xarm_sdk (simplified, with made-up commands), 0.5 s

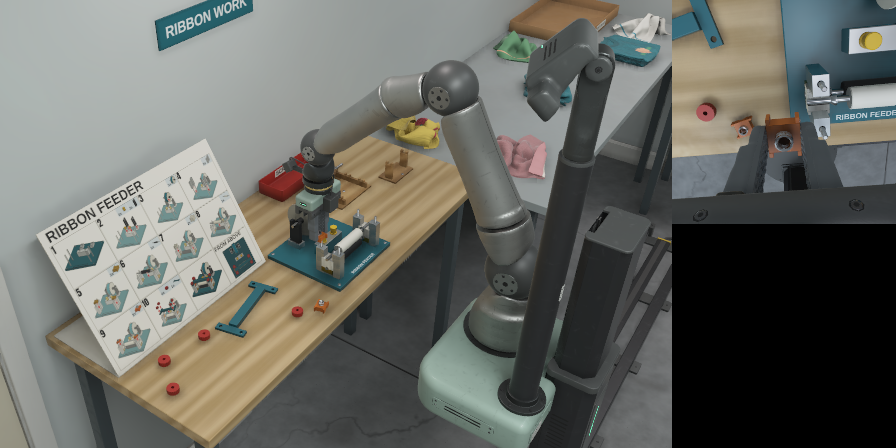R 505 19 159, 0 0 -100, 0 -100 0, 25. Base. Camera -327 1136 1174, 47 -67 -58, -81 -58 1
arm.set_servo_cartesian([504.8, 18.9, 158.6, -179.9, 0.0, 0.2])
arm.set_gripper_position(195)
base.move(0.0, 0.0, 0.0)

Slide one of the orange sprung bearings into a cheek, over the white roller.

arm.set_servo_cartesian([500.1, -21.1, 108.9, -179.9, 0.0, 0.3])
arm.set_gripper_position(155)
base.move(0.0, -0.1, 0.0)
